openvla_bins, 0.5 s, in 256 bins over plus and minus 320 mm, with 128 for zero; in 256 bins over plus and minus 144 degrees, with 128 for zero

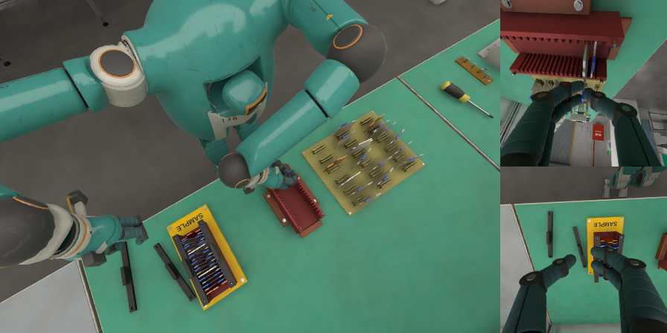R -253 153 460, 2 36 93, 85 -50 17, 21, tips 0 -20 145, 12 18 147, -12 18 147. L 110 19 649, 60 4 80, -47 -79 40, 0, tips 0 7 144, 12 -7 146, -12 -7 146. Base. Camera 713, -3 -36 -93

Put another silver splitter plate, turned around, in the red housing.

128 128 128 128 128 128 44 128 128 128 128 128 128 128 128 128 128 131 136 128 128 128 0 128 128 128 128 128 128 128 128 128 128 128 128
